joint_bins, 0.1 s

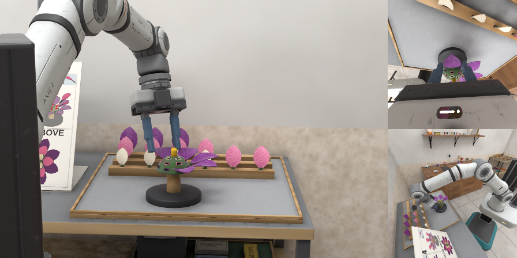R joints 37 46 66 -14 86 -34, 516 -405 107, -37 -2 -93, 2 -100 2, 47. Torso joints 411. Camera -757 -1 464, 91 -34 -23, -34 -94 1

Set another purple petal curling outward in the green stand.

127 128 124 128 132 128 132 128
